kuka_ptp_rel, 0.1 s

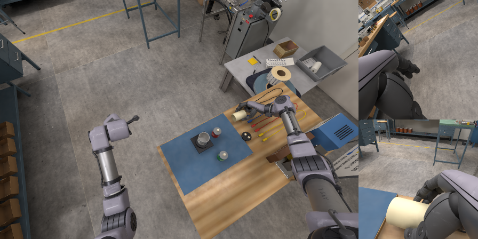R joints 17 40 57 86 -63 -32, 495 -481 46, -4 53 -85, 99 11 2, 44, tips 15 18 124, 23 77 125, 5 76 125, -11 40 62, -27 38 56. L joints 17 -4 96 159 76 -149, 587 179 124, 8 -2 -100, -85 -52 -6, 96, tips 15 12 123, 26 -105 124, 5 -106 125, -16 -106 122, -40 -102 103. Torso joints 595. Base. Camera 218 -18 826, 41 -12 -90, -29 -96 0

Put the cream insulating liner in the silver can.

R: PTP_REL {A1 -1.95, A2 1.16, A3 1.83, A4 5.01, A5 1.60, A6 -7.55}
R: GRIP(29.4)
R: SET_ring({ring_x 0.0, ring_y 0.0, ring_z -1.6})
R: SET_little({little_x -0.1, little_y 0.0, little_z -1.6})
